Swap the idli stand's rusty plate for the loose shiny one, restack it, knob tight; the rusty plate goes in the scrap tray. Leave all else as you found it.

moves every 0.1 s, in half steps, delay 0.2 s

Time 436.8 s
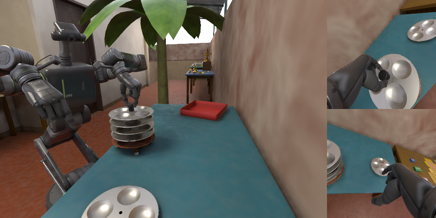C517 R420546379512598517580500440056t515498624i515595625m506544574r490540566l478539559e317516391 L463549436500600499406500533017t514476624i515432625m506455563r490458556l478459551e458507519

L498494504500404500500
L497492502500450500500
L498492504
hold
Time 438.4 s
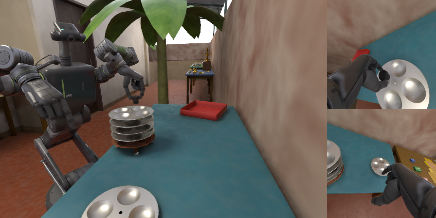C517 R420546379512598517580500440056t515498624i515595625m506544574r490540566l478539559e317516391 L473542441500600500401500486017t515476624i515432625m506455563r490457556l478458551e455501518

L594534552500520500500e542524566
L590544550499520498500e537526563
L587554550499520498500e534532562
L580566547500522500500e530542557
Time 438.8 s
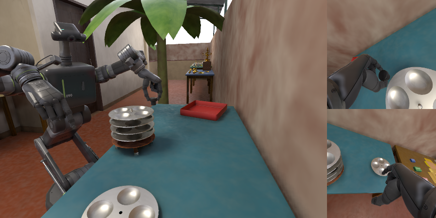C517 R420546379512598517580500440056t515498624i515595625m506544574r490540566l478539559e317516391 L492549451500600500400500500017t515476624i515432625m506455563r490457556l478458551e464506532

L574574542500520500500e524544549
L570580540499520498500
L565586537499520498500
L561590535500520500500
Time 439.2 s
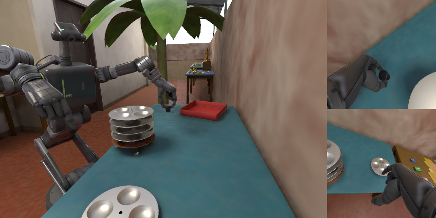C517 R420546379512598517580500440056t515498624i515595625m506544574r490540566l478539559e317516391 L508563460500600500401500514017t515476624i515432625m506455563r490457556l478458551e470515543

L553592531500516500500
L537586523497512500500e507544510
L517576512
L505558506499502498500
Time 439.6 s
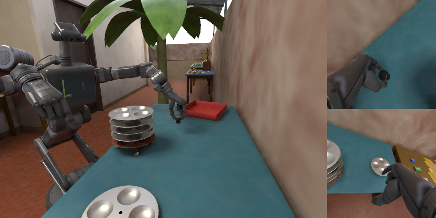C517 R420546379512598517580500440056t515498624i515595625m506544574r490540566l478539559e317516391 L520581466500600500404499527017t515476624i515432625m506455563r490457556l478458551e472525549

L500536503
L500514500
L498504501
hold
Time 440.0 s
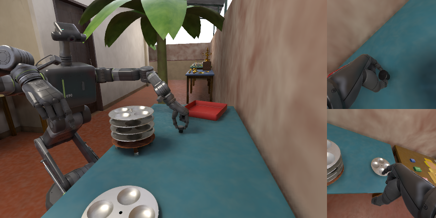C517 R420546379512598517580500440056t515498624i515595625m506544574r490540566l478539559e317516391 L522592467500600500404500529017t515476624i515432625m506455563r490457556l478458551e472529548

hold
hold
R509500518500504500500 Lt501490498i501510498
R519504538500506500500 L500498503500498500500t500501500i500501500
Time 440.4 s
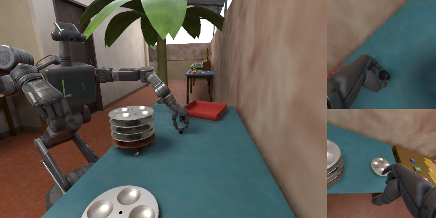C517 R420546379512598517580500440056t515498624i515595625m506544574r490540566l478539559e317516391 L522593467500600500404500529017t515476624i515432625m506455563r490457556l478458551e472529548

R535508567500510500500 Li500499500
R546512585500514500500 L500496503500500500500t500502500i500499500
R554516599499516498500e565480504 L498482501500502500500t500501500i500498500
R555516601499516498500e570476507 L498464501t500499500i500501500
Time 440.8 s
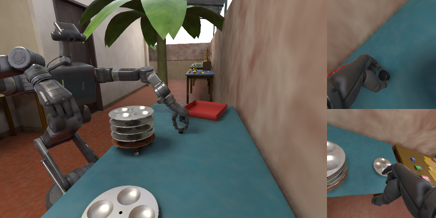C517 R426548390513598516576500435056t515498624i515595625m506544574r490540566l478539559e323514391 L522592467500600500404500528020t515478624i515430625m506455563r490457556l478458551e472529548

R554514599500516500500 L493446500498504501500t500505500i500495500m500500502r500501502l500501501
R552514596500516500500 L483438498498508501500t500502500i500497500m500501505r500503503
R540512577500512500500 L468440491495514504500t500507500i500492500m500502507r500502506l500501504
R527508552502508499500 L455448486494520505500t500501500i500498500m500501507r500501504
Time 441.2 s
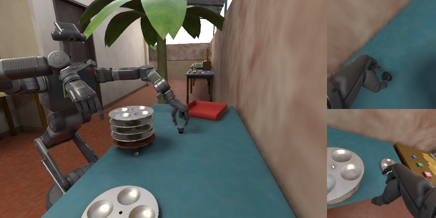C517 R438552410515598514568500427056t515498624i515595625m506544574r490540566l478539559e339510393 L520584466500600499405500531025t515481624i515427626m506455565r490459557l478459551e472525550

R512502526 L446452485494522505500t500506500i500494500m500500506r500500503l501501506e500478520
R503498510500502500500 L446454485494522505500t500501500i500499500r500499504l501500503
L445454483492524506500t500507500i500493500l500500503
R497498500 L445456483492524506500t500501500i500498500m500500501l500500502
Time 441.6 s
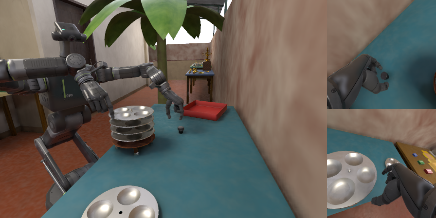C517 R442553417516598514565500424056t515498624i515595625m506544574r490540566l478539559e345509395 L511574463496600495410499544031t515485624i515421626m506457573r490460562l478460557e472521554

L448454484491524504500t500507500i500494500m500500501r500500502
L448454484494522505500t500502500i500498500
L446454485494522505500t500507500i500493500r500501501
L445454483494522505500t500502500i500498500l501501501
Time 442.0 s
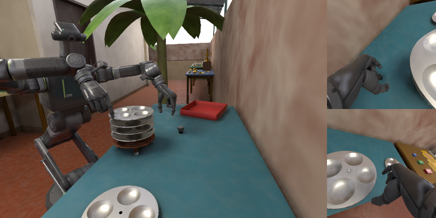C517 R442553417516598513565500424056t515498624i515595625m506544574r490540566l478539559e345509395 L500565459492599491419499558039t515490624i515416626m506456574r490459566l478460559e472519557

L448456484492524506500t500507500i500493500e498484504
L448456484492524506500t500503500i500497500e498486501
L456462488494520505500t500508500i500492500
L466470491495514504500
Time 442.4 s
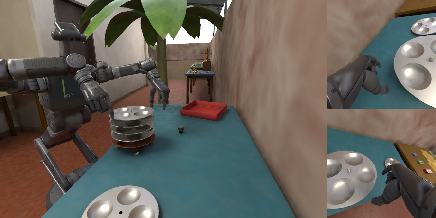C517 R442553417516598513565500424056t515498624i515595625m506544574r490540566l478539559e346509395 L489557456486598487429499571048t515496624i514410626m506456574r490460566l479461560e472516558

L479484496497508502500
L492492499
L498498501
hold
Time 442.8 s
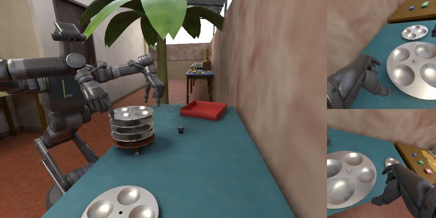C517 R441553417516598513565500424056t515498624i515595625m506544574r490540566l478539559e345509395 L485553454484598486435500576056t515501624i514405626m506456574r490460566l479461560e472515559

hold
hold
hold
R497498500 L497498500
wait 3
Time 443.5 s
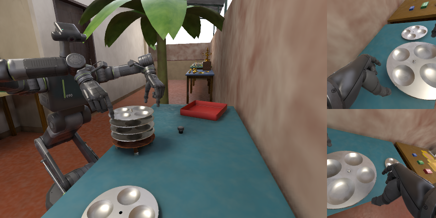C517 R441553417516598513565500424056t515498624i515595625m506544574r490540566l478539559e345509395 L485553454484598486434500576056t515501624i514405626m506456574r490460566l479461560e472516558

R500510503 L497510500
R504522505t500502500i500499500 L493520498500500497500t500499500i500501500
R507528510 L488526494i501500500l500500499
R512524513t500504500i500497500 L486520491m500500499r500500499
R512514513i500497500r500500499 L484512489t500497500i500503500m501500500r500499500l500499500
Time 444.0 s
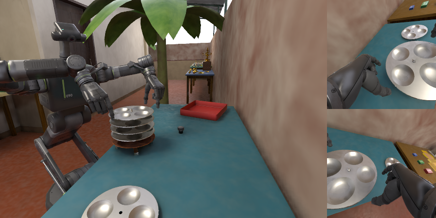C517 R442556417516598513565500424055t515499624i515594625m506544574r490540566l478539559e347511395 L484556454485598486434500575055t515501624i514405626m506456574r490460566l479461560e472517558

R512504513t500503500i499496500r500501500 L486506491t501499500i499500500m500500499
R510498513t500503500i500497500 L486500491t501499500i499500500r500500499l500500499
R508496511i500497500m500500499r500500499l501500499 L487496492t500497500i500503500m500500501r500501500l500501500
R506480508i500499500m500500501r500499500l501500500 L491480494i501503500m500500501
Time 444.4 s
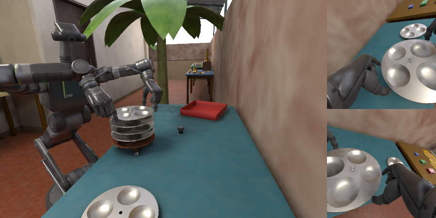C517 R445559420516598513565500424050t515503624i515591625m506544574r490540566l478539559e350512396 L482559451485598486434500576053t515499624i515406626m506456574r490459566l479461559e472518556

R503460508m500500501 L493460498t501499500i501499500
R504434512t504502501i501499501m500500501r500500501l500500501 L495434504498502501500m500500499r500499499l500499500e494468499
R506424521t505502501 L499422516l500499499
R512438546502500499500t506503501i502498501e528462521 L507438540500502500500m500500498
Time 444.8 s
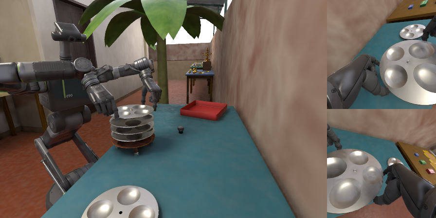C517 R446554421516598513565500424049t511503624i514590625m506543575r490540566l479539559e351509397 L481554451485598487434500575053t512499624i513405625m506456574r490460566l478462559e471515555

R518466571500502500500t505502500e544468529 L515468564500504500500
R528488594500504500500t503501500i501499500m500500499r500500499l500500499e563476538 L525488584
R532494606m500500498r500500498e575480547 L529492596498506501500
R532496613500504500500e578480554 L529496603
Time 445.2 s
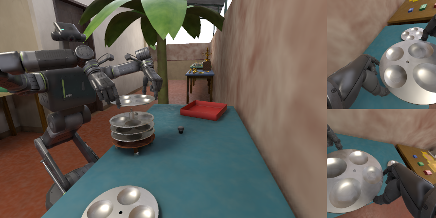C517 R448545430516598513564500423049t512503624i514590626m506544575r490540566l479539560e358502402 L484545460485598487435500576054t512499624i513403625m506456572r490459565l478461558e471512565

R529494613l500500499e579480563 L528496604500506500500
R529502613502504499500e576486565 L526502602
R528512609500504497500 L527510597500506500500
R524534599500504497500 L525534586500506500500
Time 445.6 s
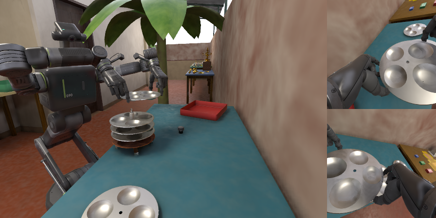C517 R454545451516598513562500422049t512503624i514590625m506544573r490540565l479539559e373499414 L491545480484598487437500578054t512499624i513403625m506456572r490459565l478461558e469516584

R521556584500504500500 L519558573500506500500
R516580565500504500500 L513578555501506502500
R511592552502504499500 L509590543501506502500e483530540
R507600540502504499500 L505600531500506500500e485526531
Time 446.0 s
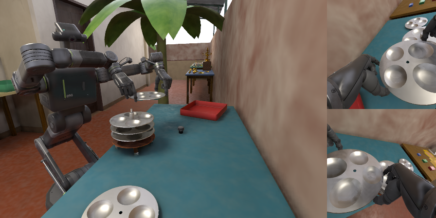C517 R459554470516598512560500420049t512503624i514591625m506544573r490540564l478539558e386502425 L496554497484598487440500580054t511499624i513403625m506456572r490459565l478461558e465523597

R505602531502504499500e538570524 L502604523
R505602526e534602515 L502604516500504500500
R502604523500502497500e526626508 L501604514500504500500
R503598518500502497500e516626511 L500598510
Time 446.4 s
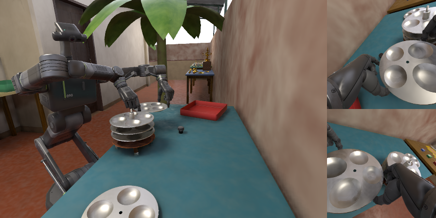C517 R461574477516598512557500418049t512503624i514591625m506544573r490540564l478539558e393516429 L499574504483598488442500581054t511499624i513403625m506456572r490459565l478461558e462528602

R503586510e506610511 L496584505
R499562506e499582508 L494560499
R498540504e499554506 L493540498500502500500
R500514500e499524506 L495516496
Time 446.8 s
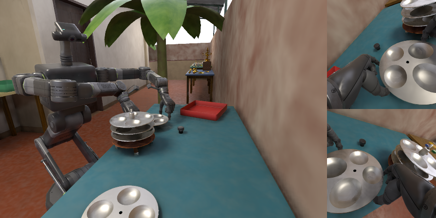C517 R462593480517598512557500418049t512503624i514591625m506544573r490540564l478539558e395538430 L500593506483598488443500582054t511499624i513403625m506456572r490459565l478461558e462533602

R500504500500500500500
R500498500
hold
hold
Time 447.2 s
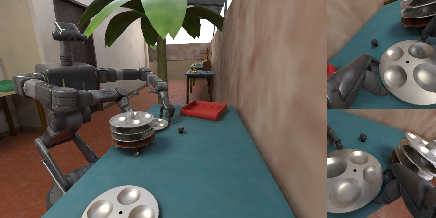C517 R462597480517598512556500417049t512503624i514591625m506544573r490540564l478539558e394541431 L500597506483598489444500583054t511499624i513403625m506456572r490459565l478461558e462533601

R492498496 L501498502
R486498491t503500500i501500500 L508498507
R480498487t503496500i501503500m500500501r500500501l500500501 L513496510l501500500
R480494487t501497500i500503500r500500502 L517494512t501502500m500500501r500500501l501500501
R484476489t500496500i500504500 L512480509t501503500m500500502
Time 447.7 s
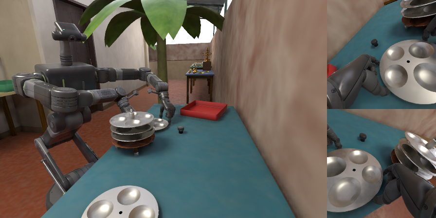C517 R460597479517598512556500417049t515503624i515590625m506544573r490540565l478539558e393541429 L501597507483598489444500583053t514499624i515404625m506456572r490459565l478461558e462534601

R491452494t500499500i500501500m500500501 L505464504
R496420498502498499500i500499500 L496446488499496498500
R496398498505494496500t500504500i500497500 L486438471499492498500t500501500
R496386498505490494500t500503500i500499500r500500499 L477438452500490500500
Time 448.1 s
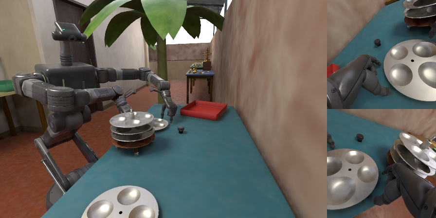C517 R458591478517598512556500417054t515499624i515594625m506543574r490540566l478539559e392536426 L503593508483598488444500583056t515501624i515405626m506456574r490459566l479461559e462532602

R496386498505488494500t500503500i500499500m500500499 L472440439500486500500
R498386494505488494500t500504500i500495500m501500500r499500500e487452482 L470440430500484500500
R498392487506488495500t500502500i500498500m500500499e483458480 L470440430500484500500
R496406475506490495500t500503500i500498500m500500501e476466475 L470442433500486500500
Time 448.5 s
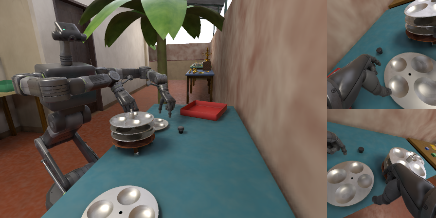C517 R458569477520597517562500422050t515503624i515592625m506543574r490540566l478539559e389524422 L499581498484598486437500577056t515502624i515405626m506456574r490459566l479461559e465529596

R498414464505488494500t500506500i500495500 L470438433500484500500
R496434448505488494500i500495500r501500500 L470440433500484500500e519468438
R496450431505488494500t500505500i500495500l501500500 L470440433500484500500
R497468412505490494500t500505500i500495500 L470442433502484499500
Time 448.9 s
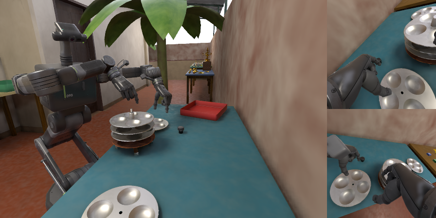C517 R458550472522595522568501427042t515508624i515587625m506543575r489540566l478539559e383518415 L494569484485598485429500570056t515502624i515405626m506456574r490459566l479461559e469524585

R498482400505490494500i500495500 L472444436500486500500
R499496391506488495500t500504500i500495500 L476454448500488500500
R498506390505488494500t500503500i500495500 L483466463500492500500
R497516395505490494500t500503500i500495500 L488482481
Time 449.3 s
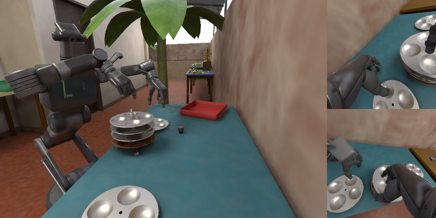C517 R458545454524593527574501432034t515513624i515580625m506543575r490540566l479539559e370521404 L488558471487598484422500562056t515502624i515405626m506456574r490459566l479461559e472518572

R496526401505490494500t500504500i500495500 L494490492500498500500
R498530424504492495500t500504500i500495500
R497526450502494496500t500504500 L498498501
R498516477t500504500
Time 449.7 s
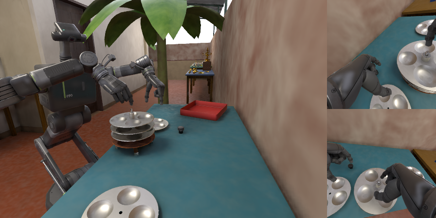C517 R458549433525591533579500438027t515517624i515575625m506543575r490540566l479539559e357528397 L487555467487598484420500560056t515502624i515405626m506456574r490459566l479461559e472517569

Rt500501500m500500499
R500498503500500500500t500501500
Ri500498500
Rm500500499r500500499l500500499
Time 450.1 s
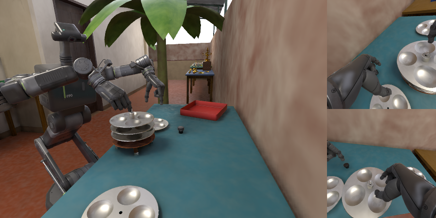C517 R458552429525591534580500440022t515521624i515572625m506543574r490540566l479539559e355530396 L487555467487598484420500560056t515502624i515405626m506456574r490459566l479461559e472517569

R502500506t500501500i499500500m500500501r499500500l500500501
R509504516i500501500m500500501 L498498501
R516514525l500500501
R519524528
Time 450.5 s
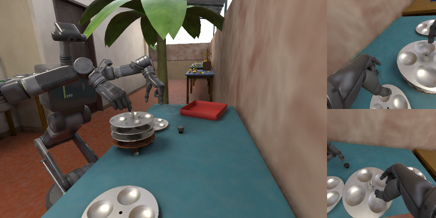C517 R458552429525591534580500440021t515521624i515571625m506543574r490540566l479539559e357530396 L487555467487598484420500560056t515502624i515405626m506456574r490459566l479461559e472517569

R516530525
R510530517
R504522509t500505500i500494500
R501508504502498499500t500511500i500489500
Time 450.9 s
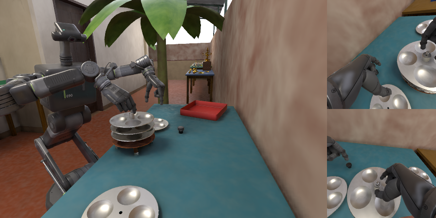C517 R462557434525591534580500440021t515521624i515572625m506543574r490540566l479539560e361533398 L487555467487598484420500560056t515502624i515405626m506456574r490459566l479461559e472517569

Rt500504499i500496499m500500499l500500499
R497498500t500499500i500498500m500501500
Rt500502499i500496499
Rt501508499i501489498m500500498r500501498l501500499
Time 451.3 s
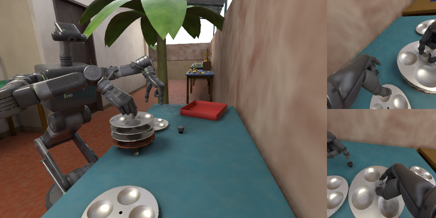C517 R463560435525590535580500441012t515528624i515565625m506543574r490540566l478539560e361534398 L487555467487598484420500560056t515502624i515405626m506456574r490459566l479461559e472517569

Rt501515497i502484496m500500497r501500497l501500497
Rt502516496i503483495m500500497
Rt501516495m500500497r500500497
R497494502t502516495i503483494m500500497r500500497l501501498
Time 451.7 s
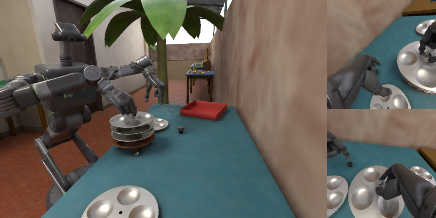C517 R463560435525590535580500441009t515529624i515562625m506544572r490540564l479539557e361534398 L487555467487598484420500560056t515502624i515405626m506456574r490459566l479461559e472517569

R497478502i502483494m500500497l501501498
R498456501m500500497r500500497l500501498
R497430500
R496418498m500500497r500500497l500500498
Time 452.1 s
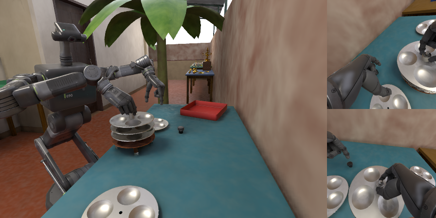C517 R463558435525590535580501441008t515530624i516562625m506544568r490540561l479540555e361532398 L487555467487598484420500560056t515502624i515405626m506456574r490459566l479461559e472517569

R492434483
R490464463m500500497r500501498l500501498
R481502434500502500500
R476526414
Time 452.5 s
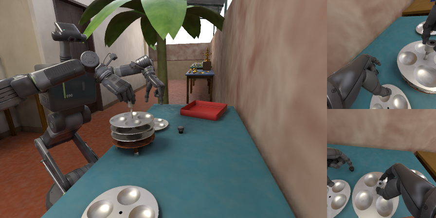C517 R462544433525590535580500441008t515530624i515562625m507544565r491540558l479540553e361526398 L487555468487598483420500560056t515502624i515405626m506456574r490459566l479461559e472517569

R472546401m500501499r499501499l500501499
R473552400
R474564408
R476572418r500502499
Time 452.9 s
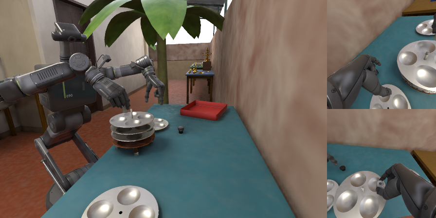C517 R458550416525590534580500440008t515530624i515562625m507545563r490541557l478542551e350531394 L487555467487598484420500560056t515502624i515405626m506456574r490459566l479461559e472517569

R478584424
R481592434
R486600451
R488604464
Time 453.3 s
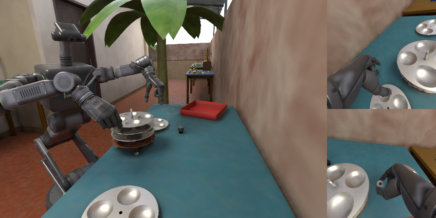C517 R453566399525590535580500440009t515530624i515562625m507545563r490543556l478542551e343539392 L487555467487598484420500560056t515502624i515405626m506456574r490459566l479461559e472517569

R492598479
R494584489
R499560498
R498536501
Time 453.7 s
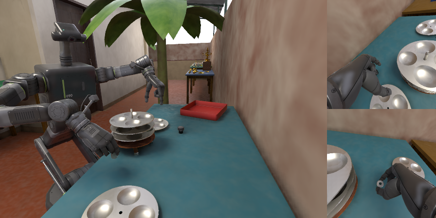C517 R451587392525590535580500440009t515530624i515562625m507545563r490543556l478542551e340548393 L487555467487598484420500560056t515502624i515405626m506456574r490459566l479461559e472517569

R498516501
hold
hold
Rt502512497i502487496 L497504490499506498500
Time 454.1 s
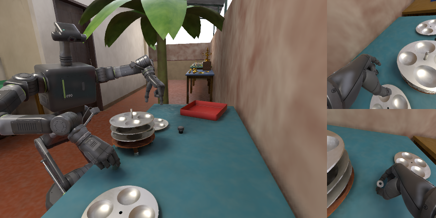C517 R451594392526590534580500440009t515530624i515562625m507545563r490543556l478542551e340550394 L487555467487598484420500560056t515502624i515405626m506456574r490459566l479461559e472517569

R500498503500498500500t501504499i501496499 L494510475499514498500
Rt500499500i500501500 L491518454500522500500
R499496498500500500500t500499500i500501500 L488522444500526500500e503508453
R495482494t500498500i500502500 L490520450500524500500
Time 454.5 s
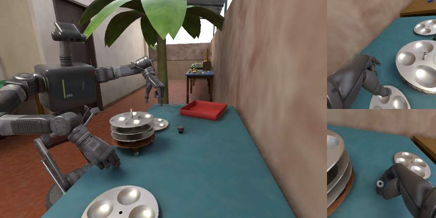C517 R451594392525590535580500441010t515529624i516563625m507545563r490543556l478542551e340550394 L486557464487598484424500565056t515502624i515405626m506456574r490459566l479461559e472519566

R488466491t500501500i500499500 L493512463497518500500
R485450494498502501500t500498500i500502500 L495506484497510500500
R483442500497504502500t500497500i499503500m500499503r500498502l500499502 L496500495
R486446515495506504500t500491500i499509500m500498504r500499504l500499503
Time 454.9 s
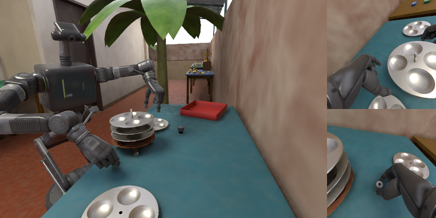C517 R450591390525590534580500440012t515528624i515564626m507545563r490543556l478542551e338547393 L485561454484598486434500575056t515502624i515405626m506456574r490459566l479461559e472520559

R488456527494506505500t501497500i500503500m500499507r500498507l501498506 L500498503500500500500
R491464534494506505500t500494501i500506500l500499503
R492464536494508505500t500498501i500502500m500500506r500500504l501498503
R492466536495508506500t500493500i500507500m500500502r500500502l501499503
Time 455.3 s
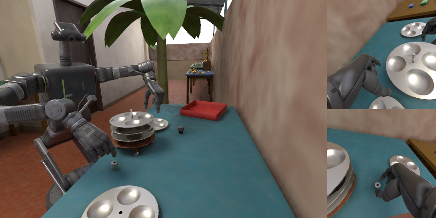C517 R447581393524592530578500437020t515522624i515571626m507543569r490541561l478540555e337543392 L484561454484598486435500576056t515502624i515405626m506456574r490459566l479461559e472520559

R492466536495506506500t500499500i500501500m500500502r500500502l501499503
R491466534495506506500t500494500i500506500m499500502r500500502
R491464534494508505500t500498500i500501500r500500502l500500501
R489466536494508505500t500493500i500507500r500499501
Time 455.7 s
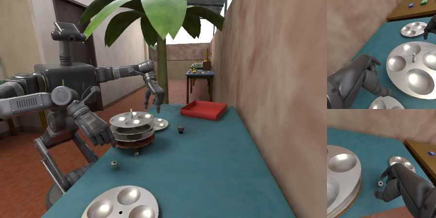C517 R446574400522594525574501433027t515517625i515575626m507543572r490541565l479539559e339540392 L485561454484598486435500576056t515502624i515405626m506456574r490459566l479461559e472520559

R490468537495506506500t500498500i500501500
R490468537495506506500t500494500i500506500
R490468537495506506500t500498500i500502500
R490470537495508506500t500493500i500507500
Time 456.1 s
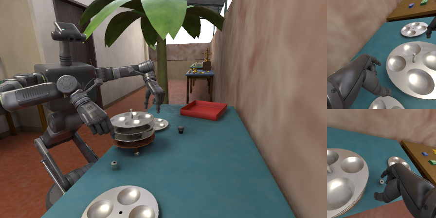C517 R444568407520596520571501429035t514512625i515580626m506543574r490540566l479539559e342536392 L485561454484598486435500576056t515502624i515405626m506456574r490459566l479461559e472520559

R490470537495508504500t500497500i500503500
R490474537495506504500t501492500i500508500
R491478532495506504500t501491500i500509500
R494488519
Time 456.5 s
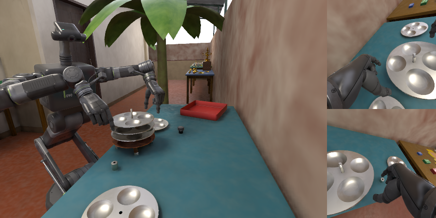C517 R442562414518597516567500425043t514507625i515586626m506543574r490540566l479539559e346532393 L485561454484598486435500576056t515502624i515405626m506456574r490459566l479461559e472520559

hold
hold
hold
R501510504500498503500 L496508498
